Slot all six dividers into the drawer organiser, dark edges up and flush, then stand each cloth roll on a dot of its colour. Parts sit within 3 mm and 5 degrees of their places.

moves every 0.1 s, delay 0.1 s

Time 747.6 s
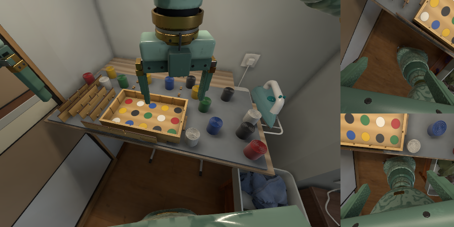C549 R502550304500600501600500509110e573505305 L416548300500600500600500509110e368513249

hold
B501500500
B505499500
R500500500 L500500500 B510498501
B514498502
B518497502
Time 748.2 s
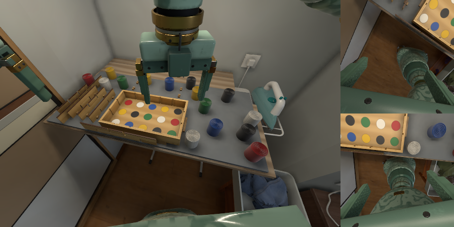C549 R502550304499600501600500509110e573505305 L416548300500600500600500509110e368514249

B522496501
B524496502
B525496502
B526496502
B526496502
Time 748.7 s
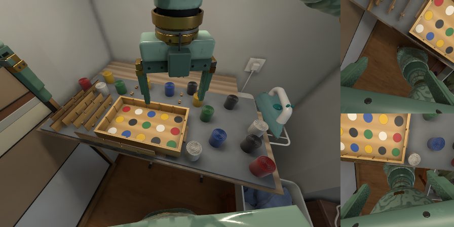C549 R502550304499600501600500509110e573505305 L416548300500600500600500509110e368514249

B524496502
B522496502
B519497502
B515498501
B510498501
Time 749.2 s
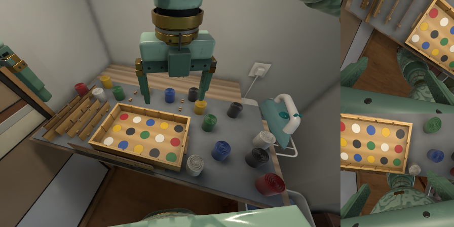C549 R502550304499600500600500509110e573505305 L416548300500600500600500509110e368513249

hold
hold
hold
hold
hold
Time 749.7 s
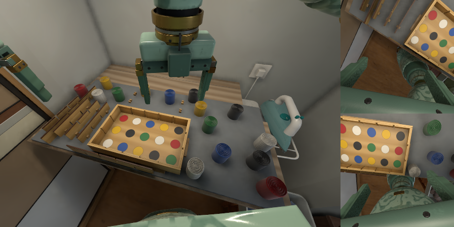C549 R502550304500600501600500509110e573505305 L416548300500600500600500509110e369514249

hold
hold
hold
hold
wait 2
R499500498499501501500
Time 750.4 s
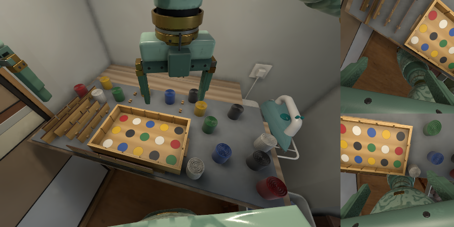C549 R502550304499600501600500509110e573505305 L416548300500600500600500509110e368513249

R498501496497501502500
R496501494496502503500e502501500
R494501492494503504500e503499499
R492501489492505506500e504502500
R490500486489506507500e504506502
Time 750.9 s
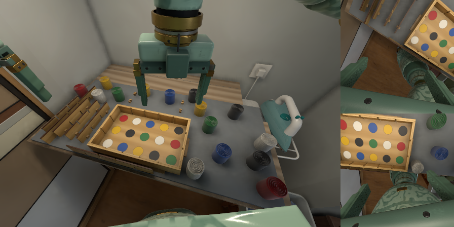C549 R499551301494600493600506505110e574506305 L416548300500600500600500509110e368514249

R489499484487507508500e505507502
R486497483485509509500e507506501
R484495480482511510500e507507501
R481491479480513511500e507509502
R479486480477515511500e508510502
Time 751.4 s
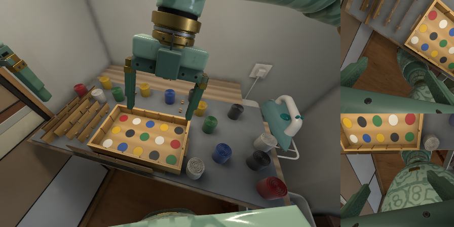C549 R492549291475592469596521484110e577510306 L416548300500600500600500509110e368513249

R478481481474518511500e509509501
R476476484471520510500e509512502
R475469488467522510500e510511501
R475464495464524509500e511513501
R475460504461526508500e512515501
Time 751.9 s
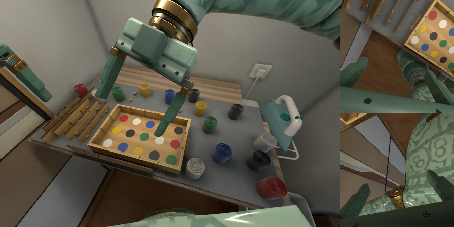C549 R480538283447564445581520445110e580514307 L416548300500600500600500509110e368514249

R476458515457528507500e512515500
R479458527454529505500e513514500
R483461539451529503500e512515500
R487467551448529502500e513515499
R493477562446530501500e512517499
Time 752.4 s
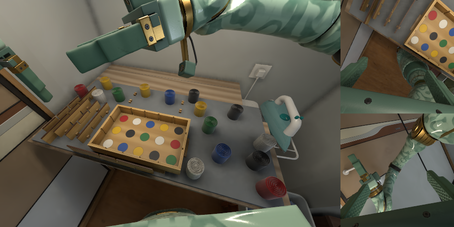C549 R468517294413512452542465416110e586521307 L416549300500600500600500509110e368514249

R499488570444530500500e512515498
R506503574442529500500e511516498
R513518575441528499500
R519534572440528498500
R526547566441528497500
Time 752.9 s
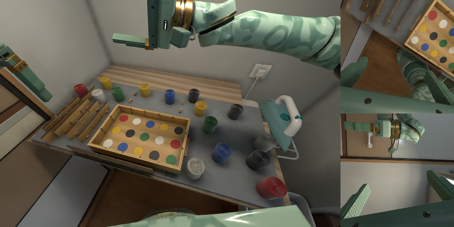C549 R470516335401490514509401491110e593529305 L416549300500600500600500509110e368514249

R534557560443530496500e511514496
R544559556449532495500e510513496
R551558549455532493500e510506495
R557555539459532492500e509502495
R559553525462531491500e507501496
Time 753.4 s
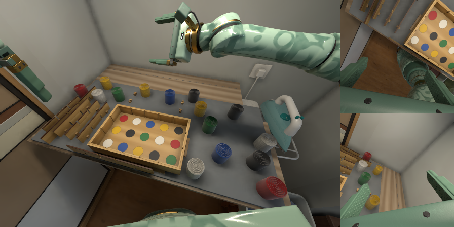C549 R492546365425533557523433570110e599533303 L416549300500600500600500509110e368514249

R559550514465530491500e507501496
R558545503467528491500e506498496
R556540494468526491500e506498496
R552534487471523491500e506500496
R548529483474521491500e506501496
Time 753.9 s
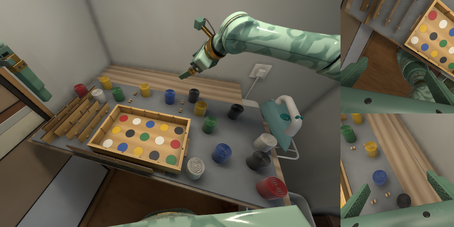C549 R523570368463578551557477578110e603533300 L416548300500600500600500509110e368514249

R544523480476519491500e504500497
R541518478478516491500e504500497
R536513478481514492500e503500498
R532510479483512493500e503500498
R528507481485510493500e504499497
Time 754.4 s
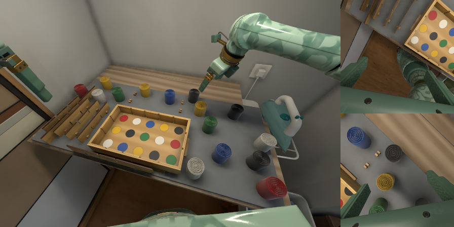C549 R545581357487596523578496562110e607534298 L416548300500600500600500509110e368514249

R524504483487508494500e501498499
R520502486489507494500e501500499
R516501488492505495500e501499499
R512502490493504496500e501500499
R509500493495503497500e500499500
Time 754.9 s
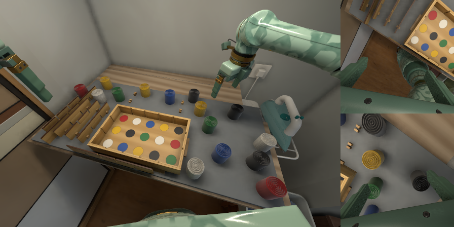C549 R556584349498600504585500552110e608534297 L416549300500600500600500509110e368514249

R506500496e501502500
R503500498499500499500e500500500
R501499499499500500500e500500500
hold
hold
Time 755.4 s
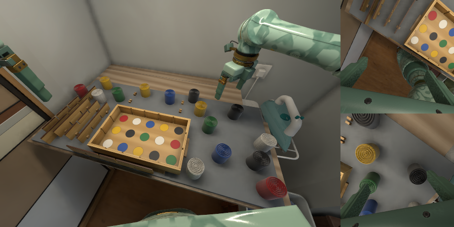C549 R558583348500600500587500550110e608534296 L416548300500600500600500509110e368514249

hold
hold
hold
R500497499e500494499 L500497499e501494498
R500494500e499489499 L500494499e501488496
R500493500e499490499 L500493499e501489497
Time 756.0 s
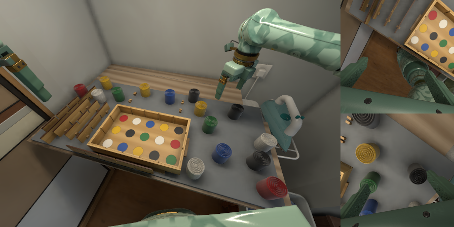C549 R558583348500600500587500550110e608532296 L416548300500600500600500509110e369512248

R500498499e499495500 Le501495499
L500500500
hold
hold
hold
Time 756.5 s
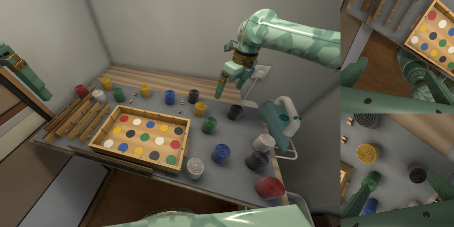C549 R558583348500600500586500550110e608532296 L416548300500600500600500509110e369512248

L497509507500502500500
L494521516500504500473
L491532525500506500500
L489540531500508500460
L488544533501509500474
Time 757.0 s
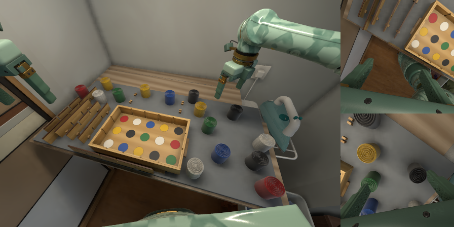C549 R558583349500600500586500550110e608532297 L413559309500600499600500502069e369518254

L488544533501510500466
L488544534501510500500
L488544534501509500500
L487544534501509501500
L488542532501509501500
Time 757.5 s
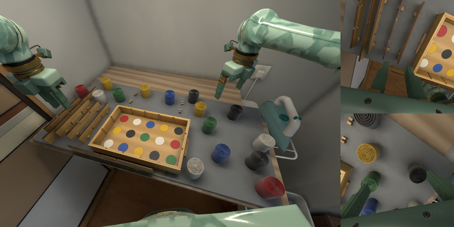C549 R558583349500600500586500550110e608532297 L407583327501600499599499484031e372530265

L490535527501508500500
L493525520502505500500
L496513510502503500500
hold
L500500500
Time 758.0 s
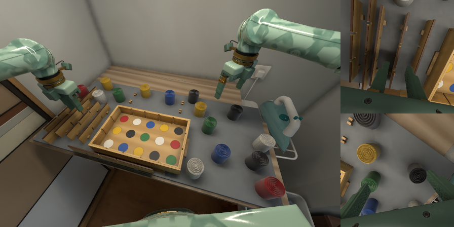C549 R558583348500600500586500550110e608532296 L403597338501600500597499474031e376536271

hold
L500502500
L501515501500500501500
L501528501500499501487
L501532501
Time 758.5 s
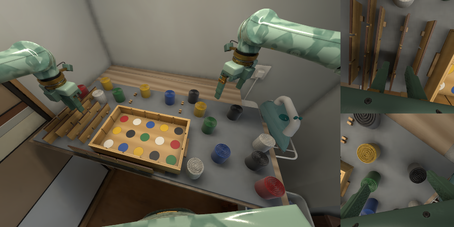C549 R558583349500600500586500550110e608532297 L403601339500600500597500474031e376539272

L500529500
L500522499
L500514499e501503501
L500508500
L500504500
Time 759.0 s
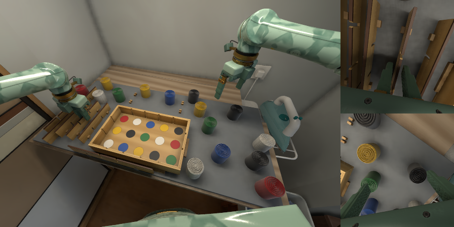C549 R558583349500600500586500550110e608532297 L404614339500600500597500475018e377543273

hold
hold
hold
L500499500500500500482
hold
hold
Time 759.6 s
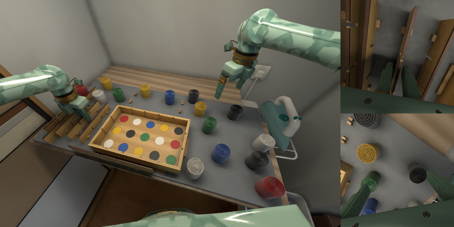C549 R558583349500600500586500550110e608532297 L403615339500600500597500475005e377543273

hold
hold
hold
L501488499
L504476498
L517469494
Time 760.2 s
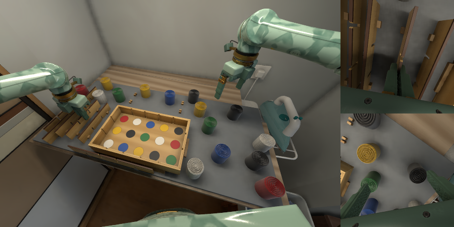C549 R558583348500600500586500550110e608532296 L404610338500600500597500475003e377541272

L531468490
L543475488
L549484486
L552491485
L552495484
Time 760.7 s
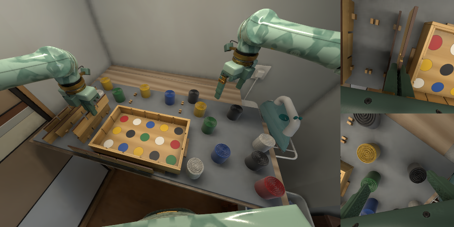C549 R558583349500600500586500550110e608532297 L427599332499600500597501475003e380534277

L552498484
L553499484500501499500
L552499484
L552499484
L552500484
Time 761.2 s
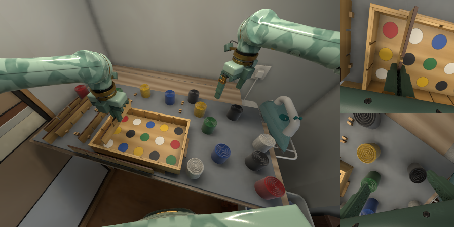C549 R558583349500600500586500550110e608532297 L455598323499600500597501474003e393531288

L552500484
L552499484
L552499485
L552500485
L550501485
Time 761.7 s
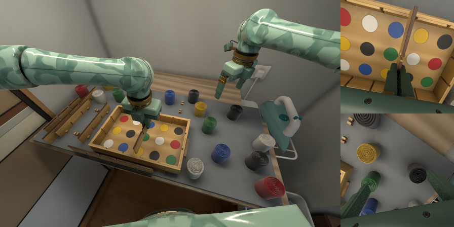C549 R558583349500600500586500550110e608532297 L483598315499600500597501474003e414528298

L541501487
L529502491
L515501495
hold
hold
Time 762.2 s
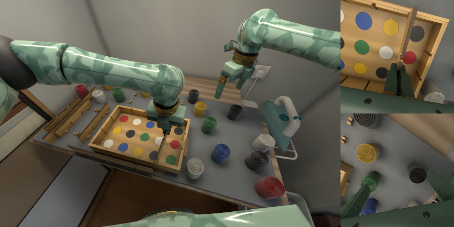C549 R558583349500600500586500550110e608532297 L496599311500600500597500474003e426528301

hold
L500503500500500499500
L500507501
L500508501
L500507500
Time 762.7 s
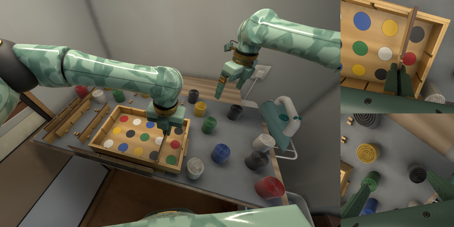C549 R558583349500600500586500550110e608532297 L496601311501600500597499474003e426530301

L500508499
L499511499
L499517500
L500520500
L499518500
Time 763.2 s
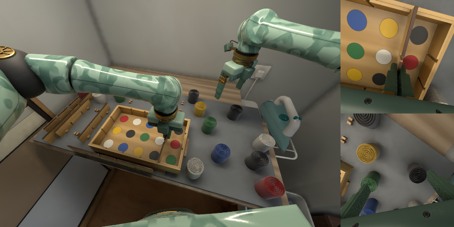C549 R558583348500600500586500550110e608532296 L496609311501600499597499474003e426535302

L499514500
L499510500
L499506500
hold
L499502500
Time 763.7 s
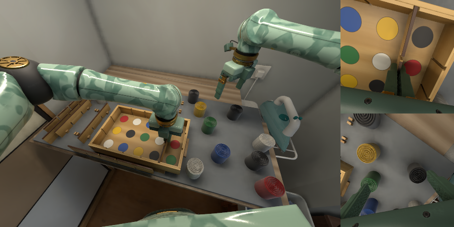C549 R558583349500600500586500550110e608532297 L497613311501600499597499474003e427538302

hold
hold
L499502500501500500515
hold
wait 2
L500492499
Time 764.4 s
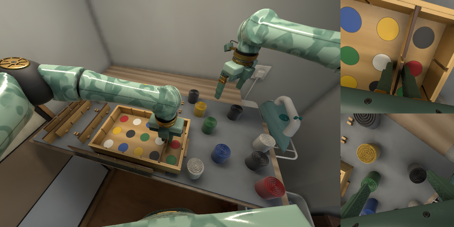C549 R558583348500600500586500550110e608532297 L496614311501600500597499474018e427538302

L500481499
L492471502
L479465506
L464469510
L453480512
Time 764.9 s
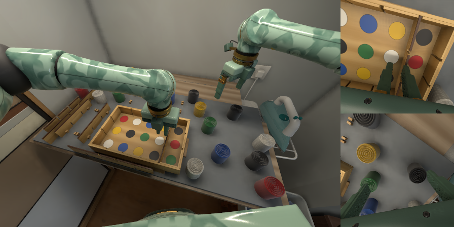C549 R558583349500600500586500550110e608532297 L488600314501600501597499474018e418528300

L447489514
L445494515e456504481
L445497514
L445499514
L445500515
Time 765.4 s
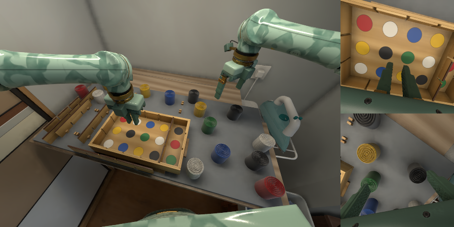C549 R558583349500600500586500550110e608532297 L459596322502600500597499474018e394529289

L445500515
L445500514
L445500514
L446500515
L446500515500500501500
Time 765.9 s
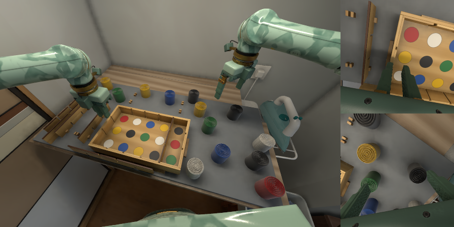C549 R558583349500600500586500550110e608532297 L429596330501600500597499474018e380533277

L445500515
L446500514
L446500514
L446500515
L446500515
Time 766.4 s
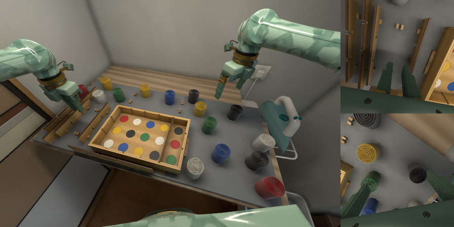C549 R558583349500600500586500550110e608532297 L399597339501600500597499474018e375536270

L446500515
L452501513
L463502510
L477502507
hold
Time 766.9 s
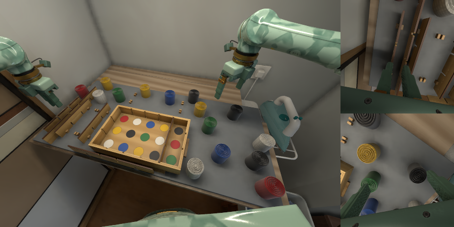C549 R558583348500600500586500550110e608532296 L377598345501600500597499474018e376538272

L499499501
hold
hold
hold
L501515502500500501500
L502529503
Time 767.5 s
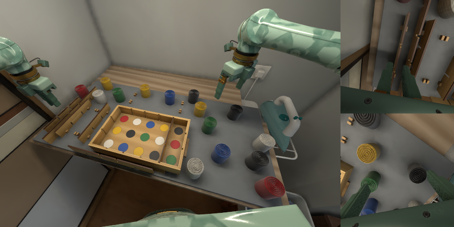C549 R558583349500600500586500550110e608532297 L376598345500600501597500474018e377539273

L501532501
L500527500500499500500
L500520499
L501514499500500500500
L500508500
